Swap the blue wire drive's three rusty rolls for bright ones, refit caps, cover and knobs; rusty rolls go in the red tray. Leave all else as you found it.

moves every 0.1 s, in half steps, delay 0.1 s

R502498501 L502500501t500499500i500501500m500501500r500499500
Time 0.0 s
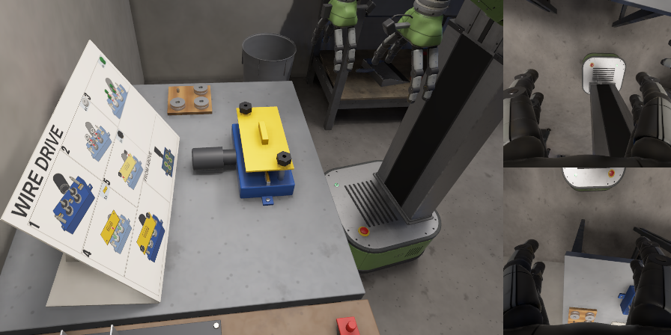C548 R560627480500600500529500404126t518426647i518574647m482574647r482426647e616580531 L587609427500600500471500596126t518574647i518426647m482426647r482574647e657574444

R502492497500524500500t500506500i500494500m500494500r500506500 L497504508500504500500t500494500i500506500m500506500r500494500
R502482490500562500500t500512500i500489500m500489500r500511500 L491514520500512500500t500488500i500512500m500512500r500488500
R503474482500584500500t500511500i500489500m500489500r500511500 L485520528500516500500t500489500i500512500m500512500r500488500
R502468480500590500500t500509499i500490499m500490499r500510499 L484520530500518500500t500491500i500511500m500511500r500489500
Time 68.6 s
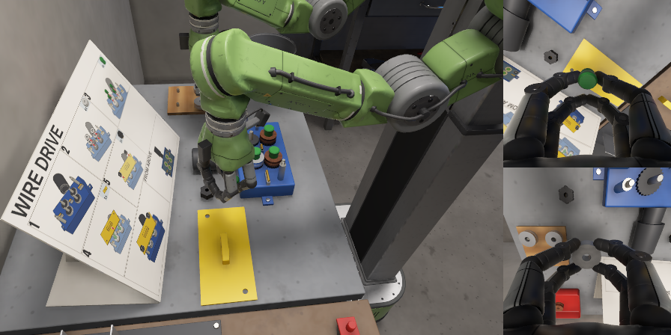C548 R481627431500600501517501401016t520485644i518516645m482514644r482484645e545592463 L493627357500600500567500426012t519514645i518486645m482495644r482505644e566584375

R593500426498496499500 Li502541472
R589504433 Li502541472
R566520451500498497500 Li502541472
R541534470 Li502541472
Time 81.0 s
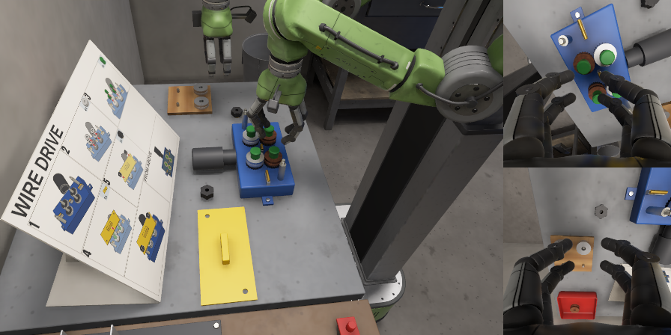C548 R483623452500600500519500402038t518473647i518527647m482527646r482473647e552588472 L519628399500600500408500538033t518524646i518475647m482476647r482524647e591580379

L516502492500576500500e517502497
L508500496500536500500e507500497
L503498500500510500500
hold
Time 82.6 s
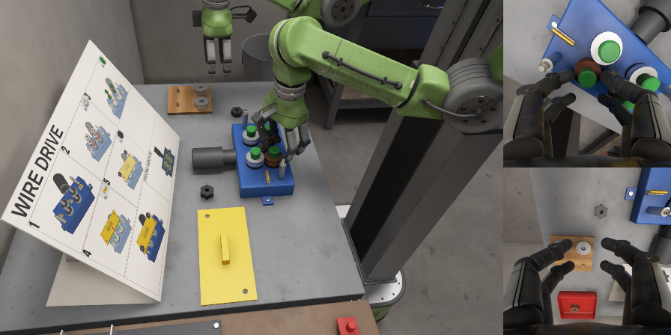C548 R483623452500600500519500402038t518473647i518527647m482527646r482473647e552588472 L522639397500600500433500574033t518524646i518475647m482476647r482524647e596585377

hold
Rt500505500i500495500m500496500r500506500 L502500501t500496500i500505500m500505500r500495500
L502500501500498500500
Rt500505500i500495500m500496500 Lt500496500i500505500m500505500r500495500
Rt500503499i500496499m500496499r500505498 Lt500496500i500505500m500505500r500495500
Rt500510497i500486496m500486496r500514495 Lt500496500i500501500m500505500r500495500
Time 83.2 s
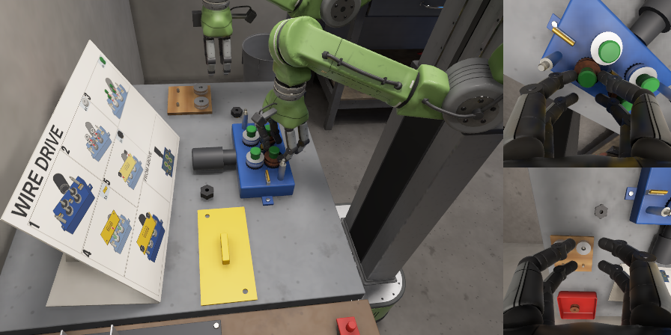C548 R483623452500600500519500402028t518478647i518522647m482523646r482478647e552588472 L522639397500600500433500574025t518520646i518479647m482480647r482520647e596585377

Rt501500500i500499500m500498500r500501500 Lt500496500m500505500r500495500
Rt500498501r500497501 Lt500501500m500505500r500495500
Ri500506502 Lt500501500m500505500r500495500
Rm500503501r500496501 Lt500496498i500506498m500504498r500496498
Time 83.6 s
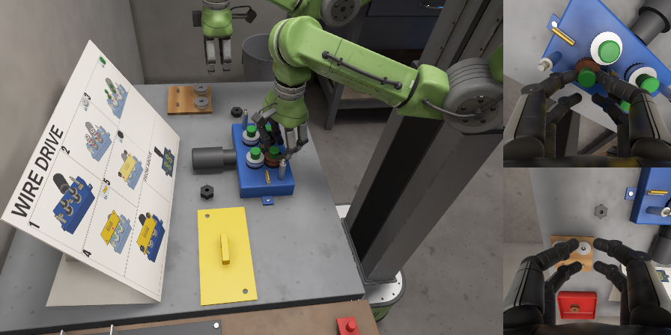C548 R483623452500600500519500402021t519481646i518518646m482518645r482483646e552588472 L522639397500600500433500574022t518518647i518479647m482486647r482514647e595585377

Lt500492498i500510497m500507497r500493497
Lt500492498i500510497m500506497r500493497
Lt500492498i500510497m500506498r500494498
Lt500491497i500511496m500506498r500494498
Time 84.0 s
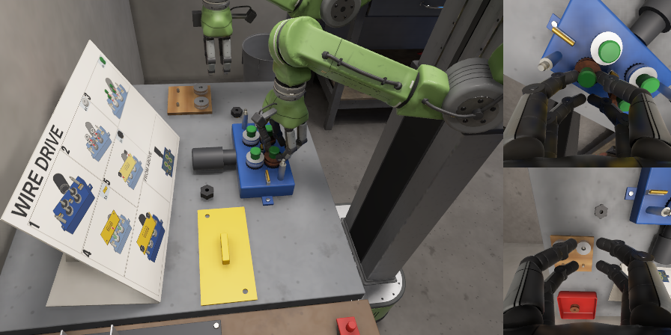C548 R483623452500600500519500402025t518480647i518520646m482521646r482479646e552588472 L522639397500600500433500574018t518516646i518482646m482492644r482507644e596585377

Lt500490496i500513495m500507497r500494497
Lt500489496i500515495m500508497r500492497
L503496500t500488496i500516494m500509496r500491496
L503488500
L503480500t500486495i500518493m500511495r500489495
L502474501499500502500t500485494i500519493m500513494r500487494
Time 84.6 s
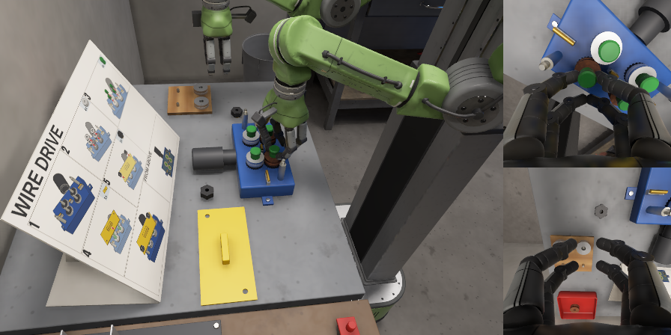C548 R483623452500600500519500402025t518480647i518520646m482521646r482479646e552588472 L521638397500600500433500574015t518515647i518484646m482494644r482506644e596585377

R505500496 L503476500t500484493i500521492m500514493r500486493
R517500475e512498496 L499464492i500522491m500515492r500485492e497496500
R531502449 L491454479t500483492i500524489m500516491r500484491
R550504422 L472462449i500525489m500517491r500483491
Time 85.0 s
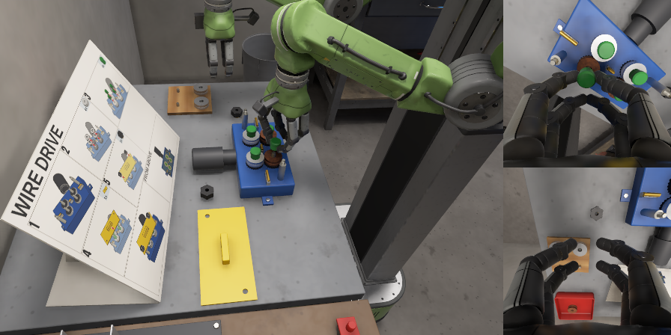C548 R486623448500600500519500402025t518480647i518520646m482521646r482479646e553588471 L521631396499600500433500574014t518514646i518483646m482494644r482505644e595583378

R562506402 L458480417t500482492i500526488m500518490r500482490
R565506394 L450492401t500481491i500527487m500520489r500481489
R567506391 L449498398i500528486r500479488
R566506392 L446498399t500480490i500530485m500522487
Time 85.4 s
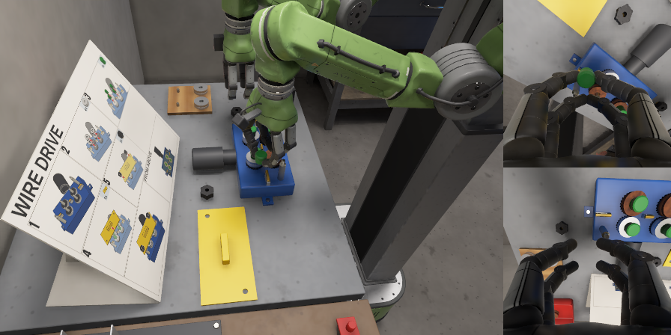C548 R498625427500600501519501402025t518480647i518520646m482521646r482479646e558590467 L512627378500600501433500574013t518513646i518484646m482495644r482505644e588580380

R568506393 L446498399t500479490i500530485r500477487
R569506392 L449498403t500479489i500531484m500524486r500476486
R565512397 L454500409t500478488i500532483m500525485r500475485
R550536422 L463498428t500477488i500533482m500526484r500475484
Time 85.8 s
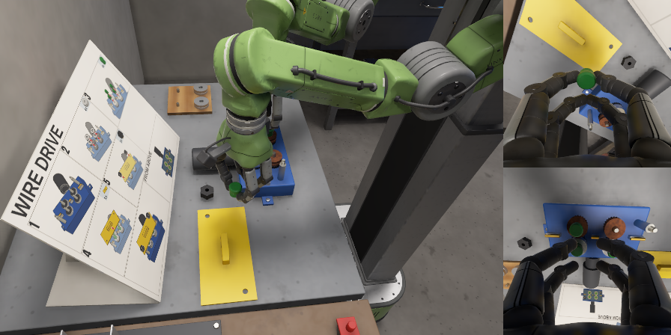C548 R512627403500600501519501402025t518480647i518520646m482521646r482479646e558591460 L500627357500600501432500574013t518513646i518484646m482495644r482505644e575579377

R531558453 L474498450t500476487i500534481m500527483r500474483
R517558480 L487498476i500535480m500527482r500473482
R507544497 L498498496497502500500t500475486i500536479m500528481r500472481
R501536506 Li500537478m500529480r500471480
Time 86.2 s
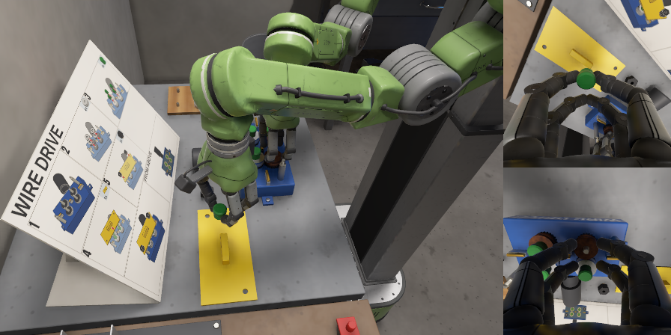C548 R518638394500600501519501402025t518480647i518520646m482521646r482479646e559598455 L495627347500600500433500574012t518513646i518484646m482495643r482505644e567577373

R499530504 Lt500474485i500538477m500530479r500470479
R500518503499500502500 Lt500473484i500539476m500531478r500469478
R500508500i500502500 Li500540475m500532477r500468477
Lt500472484i500541474m500533477
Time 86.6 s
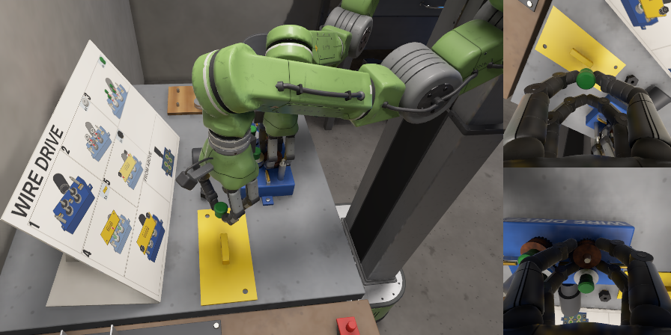C548 R518643394499600500519500402024t518479647i518519646m482521646r482481646e560600456 L495627348500600500433500574012t518513646i518484646m482495643r482505643e567577373

Ri500503501 Lt500471483i500542473m500533476r500466475
Rt500503500i500502501m500498500 Lt500471482i500543471m500534474r500466474
R499506502501500498500t500505500m500496500
R497506500t500505500
